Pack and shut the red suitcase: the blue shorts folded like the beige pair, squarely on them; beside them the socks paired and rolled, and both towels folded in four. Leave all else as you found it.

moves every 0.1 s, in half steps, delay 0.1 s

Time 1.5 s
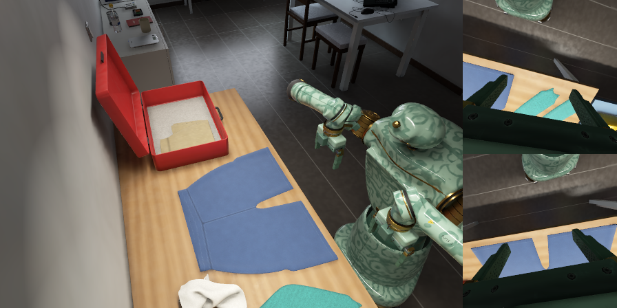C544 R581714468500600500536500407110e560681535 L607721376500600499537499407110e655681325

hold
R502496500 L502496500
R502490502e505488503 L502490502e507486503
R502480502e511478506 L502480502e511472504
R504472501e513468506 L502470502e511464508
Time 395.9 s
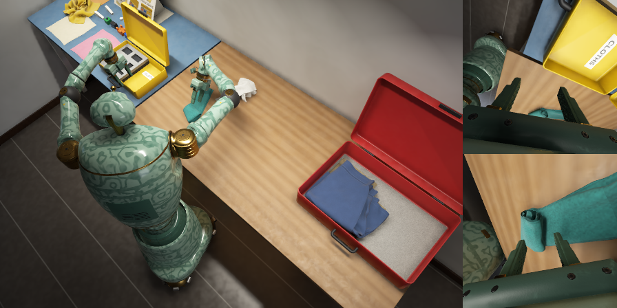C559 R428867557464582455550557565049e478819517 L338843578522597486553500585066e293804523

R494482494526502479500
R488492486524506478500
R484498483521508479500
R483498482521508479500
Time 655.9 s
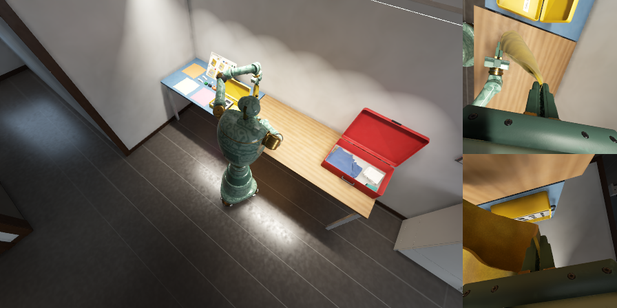C559 R552892602430535563433500426003e608847503 L563793616520594527555466576003e484766599

R527482483495500496500 L503500499493476491500
R534478477492498492500 L503498499491472490500
R532478477492498492500e559458499 L503498497490472489500
R531478478494498493500 L503498499490472489500
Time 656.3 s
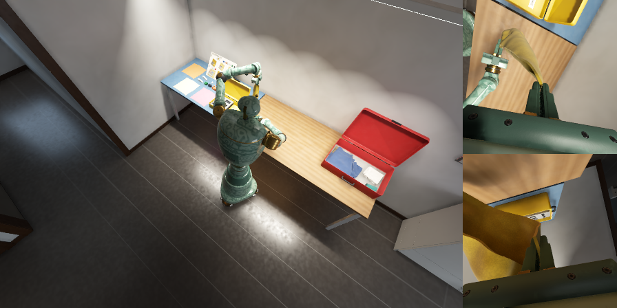C559 R556889600431538562433500426003e616843501 L563793616522594526542467584003e483765599

R531480478494498493500 L504498502490470489500
R531478478492498492500 L504498500490470489500
R534478477492498492500 L505498498490470487500
R533478479492498492500 L503500499490472487500
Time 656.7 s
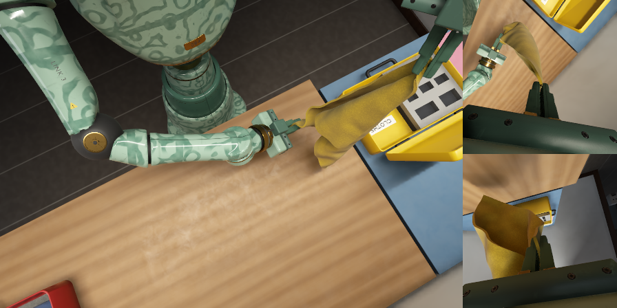C578 R545673305581545538457500590003e433623283 L563582296513594469578471445003e580553377

R468478480496498508500 L500500498494472514500
R468476480496498508500 L500498498494470514500
R468476478496498508500e484450472 L498498498494470514500
R468476478496498510500e486446474 L498498498494472514500
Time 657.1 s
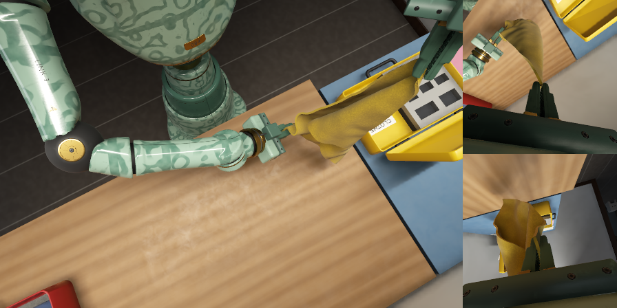C578 R539669300578551537457500590003e428614276 L563582295510594466591477465003e580553379

R470476480496498510500 L500498496494472514500
R470478480496498508500 L500498496494472514500
R468478480496498508500 L498500498494470512500
R466478480496498510500 L498498498492470512500
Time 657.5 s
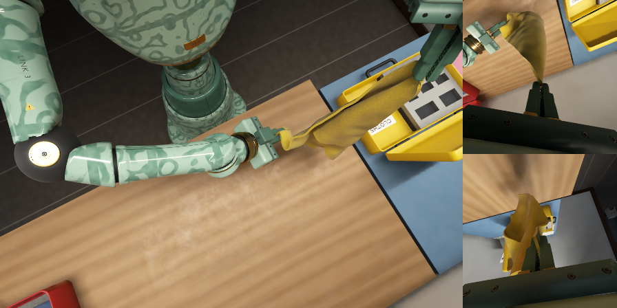C578 R532664296574557536456500590003e425604272 L563582294508593464598486486003e580552379

R468476478496498510500 L498498498494472514500
R468474474496500508500 L498502496496472516500
R466474466494502508500 L498506494496472516500
R466472464492502508500e480448490 L496506494496472518500
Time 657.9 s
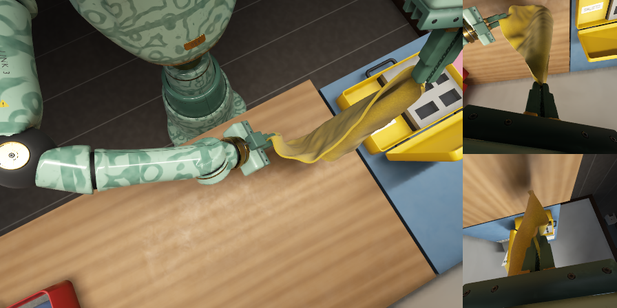C578 R525659290570563535455500589003e420596269 L563583293507592462600496508003e580551380

R466472462492502510500e480450492 L496506494498472518500
R466472464492502510500e478458496 L498506494498472518500
R466472464492500508500e474462498 L498506494498472518500
R466470462492502508500e476462498 L496506496496472518500
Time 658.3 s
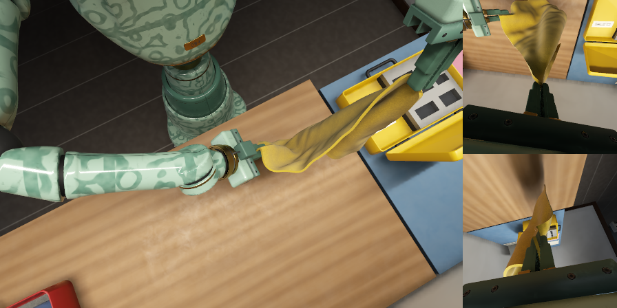C578 R518653282566569530457503590003e415586267 L563584292504592461595509529003e580551380

R464472462492502510500 L496508496496472518500
R466472462490502510500 L498506494498472518500
R466472464492502508500 L498506494498472518500
R466472464492502508500 L498506494498472516500
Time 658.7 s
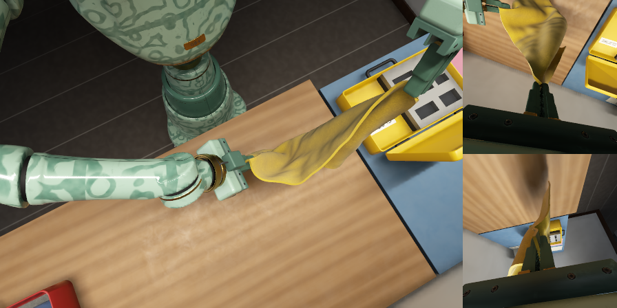C578 R511646274562575524458506590003e410578267 L562586290500591459585522548003e581552381

R466470464492502508500 L498506494498472516500
R466470462490502510500 L496506494498472518500
R464472462490502510500 L498506494498472518500
R466472462492502508500e482470506 L498506494496474518500
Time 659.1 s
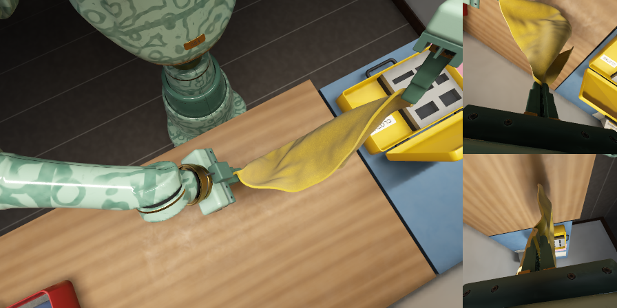C578 R503640266558579518459509591003e404572267 L562588289498590457569532564002e581552381

R466470462492502508500 L498506494496472518500
R466470462492502508500 L498506494498472518500
R466470464492502510500 L498506494498472518500
R474470468490500510500 L498508494500474518500
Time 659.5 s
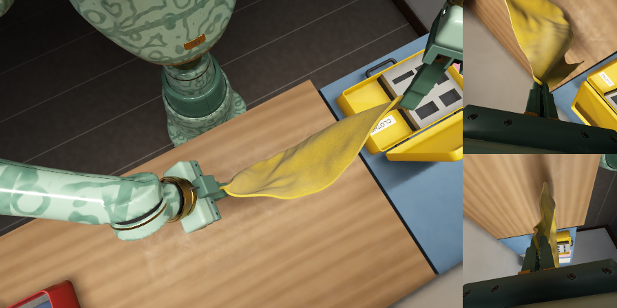C578 R496634257553584513460512591003e400567268 L561589287495589454550542576002e581553381

R482470472490500508500 L498510494502474520500
R486470474490500508500 L498512492504474520500
R486470474490500508500 L498512492504474520500
R484468474490500508500 L496512492504474520500
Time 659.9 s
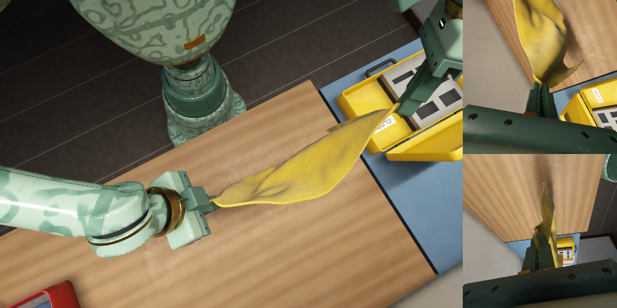C578 R491628251548588507459516590003e398563270 L561592285492588454528547584002e581553380

R484468474490502508500 L496512492504472520500
R486468474490502508500 L498512492504474520500
R486468474490500508500 L500512492504474520500
R486468474490500508500e504474508 L498512490502474520500e496498496
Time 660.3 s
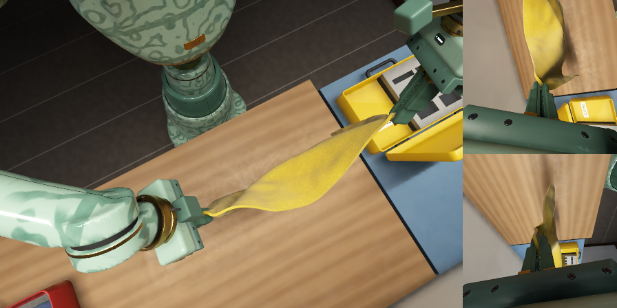C578 R488621245543590500459519589003e398558271 L561595283488588454503546589002e581554379

R486468474490500508500 L498510490502474520500
R484468476490500508500 L498510492504474520500
R486468476490500508500 L498512492504474520500
R486468474488500508500 L498512492504474520500
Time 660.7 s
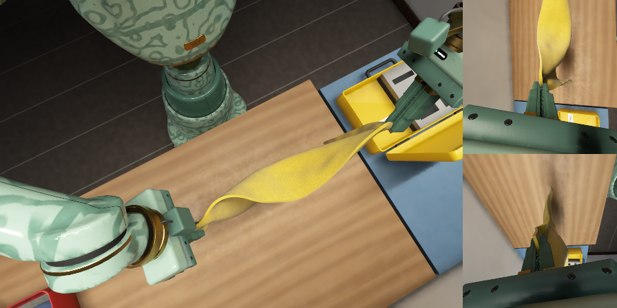C578 R485614239537593494457523587003e399554272 L560597281484587454479543588002e580554378

R486468474488500508500 L498510490504474520500
R486468474490500508500e502498500 L498510490504474520500
R484468474490502508500 L498512492504474520500
R484470474490502508500 L498512492504472520500
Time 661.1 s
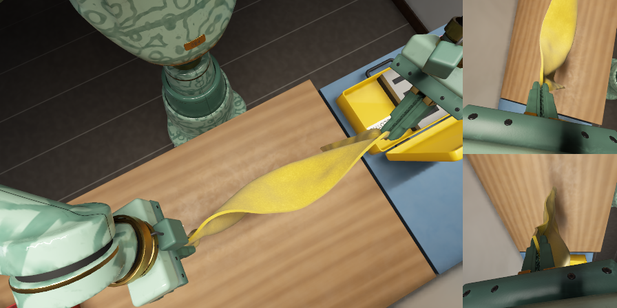C578 R482608234532594486456527586003e400551273 L560600279480586453457535583002e580555376

R486470476490500508500 L498510492502474520500
R492480486 L500506496500484512500
L500502500
hold
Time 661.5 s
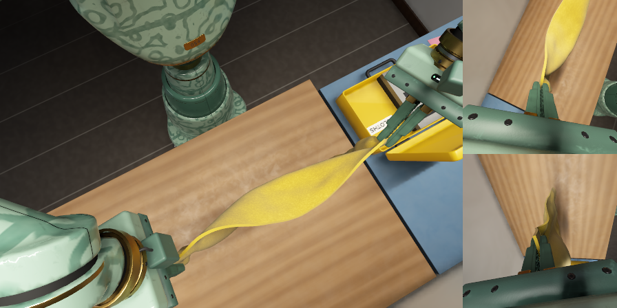C578 R479602229527594481455530584003e401549274 L560603277477584450439528574002e580556376

hold
hold
hold
hold
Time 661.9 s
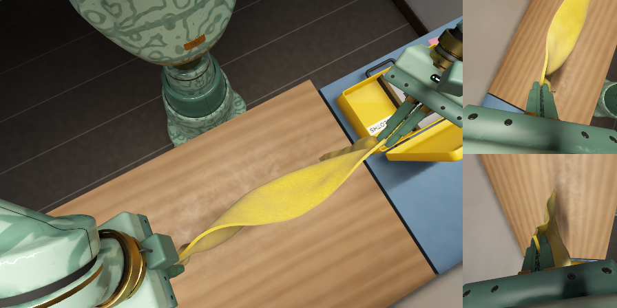C578 R479602229527594481455530584003e401549274 L560603277478584450439528574002e580556376

R500500502
hold
hold
hold
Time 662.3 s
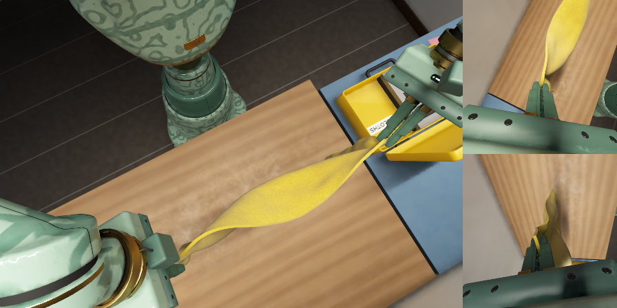C578 R479602229527594481455530584003e401549274 L560603277478584450439528574002e580556376

hold
hold
hold
R500502502e496514496 L500504500
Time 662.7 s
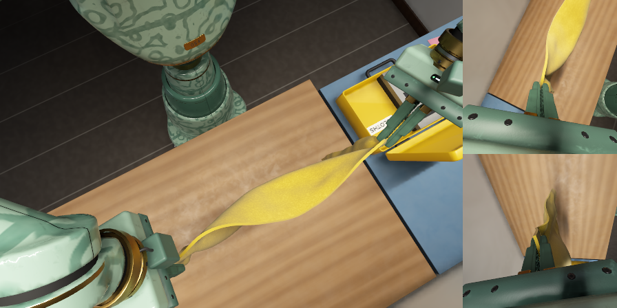C578 R480602229527594481455530584003e401549274 L560603277478584450439528574002e580556376

R500514500e494538488 L500514500e506528496
R500530500e492562484 L500530500502500502500e510550496
R502544498e494576482 L502542500e512562496
R502554498e494582482 L500552500e512566496
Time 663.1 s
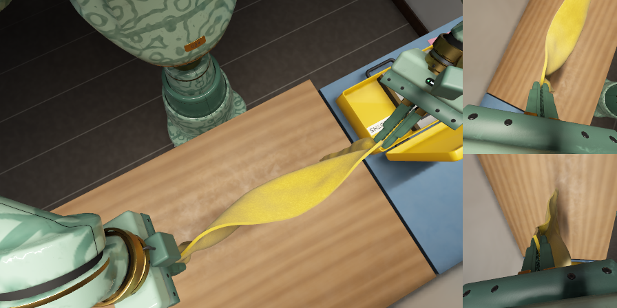C578 R479606229527594481455530584003e400557272 L560606277477584451439527574002e581561375

R500550500e496574484 L500550500e512562496
R498542502e496564488 L498544500e510554496
R500540502e496562488 L498542502e510554496
R500536502e498552490 L500536502e508546498
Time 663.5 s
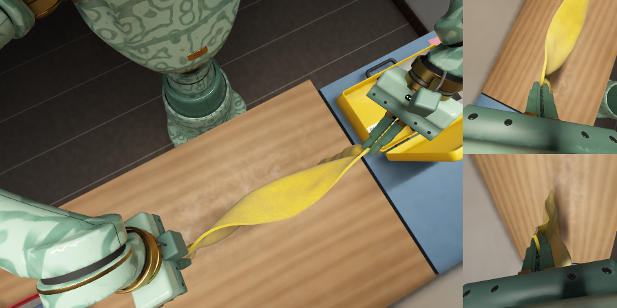C578 R480617229527594481455530584003e399573268 L560617276477584451439527575002e584575375

R500536500e498552490 L500536500e508546498
R500540500e498558488 L500540500e508554496
R500542500e498560488 L500542502e510554496
R500542502e498560488 L500542502e512554498
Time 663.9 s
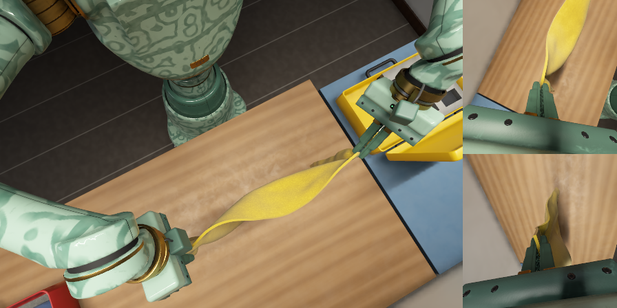C578 R480626229527594481455530584003e398585266 L560626276477584451439527575002e586586374

R500538502498498500500e498562488 L498538502e512554496
R500530502e500558488 L498530502e510550496
R498518502e500544490 L498516502e506536496
Re500522496 Le504518498
